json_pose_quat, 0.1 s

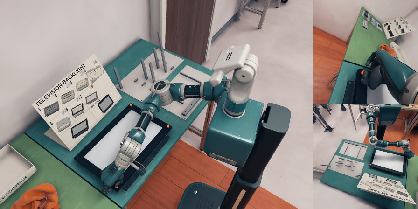R 420 309 45, 3 8 -100, 45 89 8, 8, tips 17 31 102, 18 65 108, 6 43 74, -10 41 66, -22 39 60. Base. Camera 28 692 1205, 28 -59 -76, -91 -42 -1
{"arm": {"position": [0.420, 0.309, 0.045], "rotation": [0.007, 0.230, 0.972, 0.040], "gripper": 0.008, "thumb": [0.017, 0.031, 0.102], "index": [0.018, 0.065, 0.108], "middle": [0.006, 0.043, 0.074], "ring": [-0.010, 0.041, 0.066], "little": [-0.022, 0.039, 0.060]}, "base": [0.000, 0.000, 0.000]}

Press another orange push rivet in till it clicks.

{"arm": {"position": [0.421, 0.311, 0.032], "rotation": [0.008, 0.231, 0.972, 0.039], "gripper": 0.012, "thumb": [0.019, 0.028, 0.108], "ring": [-0.010, 0.041, 0.065], "little": [-0.021, 0.040, 0.060]}}
